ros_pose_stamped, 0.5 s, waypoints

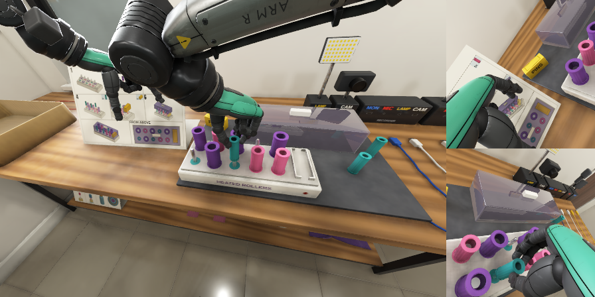R 477 52 146, 2 -3 -100, 71 -71 3, 17, tips 15 31 124, 23 63 125, 6 62 125, -11 42 56, -22 42 51. L 537 303 187, 2 0 -100, -86 50 -1, 96, tips 15 9 124, 24 -103 125, 6 -102 125, -10 -40 66, -21 -39 60. Base. Camera 231 18 357, 71 17 -69, 18 -98 -6
right_pose: {position: {x: 0.4774, y: 0.0524, z: 0.1457}, orientation: {x: 0.924, y: 0.383, z: 0.005, w: 0.016}}
right_gripper: {position: 0.0165}
right_thumb: {thumb_x: 0.0152, thumb_y: 0.0309, thumb_z: 0.1240}
right_index: {index_x: 0.0235, index_y: 0.0631, index_z: 0.1251}
right_middle: {middle_x: 0.0063, middle_y: 0.0617, middle_z: 0.1251}
right_ring: {ring_x: -0.0105, ring_y: 0.0422, ring_z: 0.0559}
right_little: {little_x: -0.0221, little_y: 0.0419, little_z: 0.0508}
left_pose: {position: {x: 0.5366, y: 0.3031, z: 0.1867}, orientation: {x: -0.498, y: 0.867, z: -0.004, w: 0.007}}
left_gripper: {position: 0.0960}
left_thumb: {thumb_x: 0.0154, thumb_y: 0.0090, thumb_z: 0.1239}
left_index: {index_x: 0.0242, index_y: -0.1026, index_z: 0.1253}
left_middle: {middle_x: 0.0062, middle_y: -0.1023, middle_z: 0.1253}
left_ring: {ring_x: -0.0101, ring_y: -0.0405, ring_z: 0.0660}
left_little: {little_x: -0.0211, little_y: -0.0390, little_z: 0.0597}
base: {forward: 0.0000, left: 0.0000, turn_left: 0.000}

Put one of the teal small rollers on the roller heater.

right_pose: {position: {x: 0.4771, y: 0.0527, z: 0.1178}, orientation: {x: 0.924, y: 0.383, z: 0.005, w: 0.017}}
right_gripper: {position: 0.0016}
right_thumb: {thumb_x: 0.0161, thumb_y: 0.0407, thumb_z: 0.1215}
right_index: {index_x: 0.0226, index_y: 0.0581, index_z: 0.1235}
right_middle: {middle_x: 0.0058, middle_y: 0.0569, middle_z: 0.1233}
right_ring: {ring_x: -0.0107, ring_y: 0.0425, ring_z: 0.0558}
right_little: {little_x: -0.0216, little_y: 0.0415, little_z: 0.0510}
left_thumb: {thumb_x: 0.0155, thumb_y: 0.0091, thumb_z: 0.1239}
left_index: {index_x: 0.0242, index_y: -0.1027, index_z: 0.1258}
left_middle: {middle_x: 0.0061, middle_y: -0.1020, middle_z: 0.1248}
left_ring: {ring_x: -0.0101, ring_y: -0.0405, ring_z: 0.0662}
left_little: {little_x: -0.0216, little_y: -0.0388, little_z: 0.0598}
base: {forward: 0.0001, left: -0.0001, turn_left: 0.000}
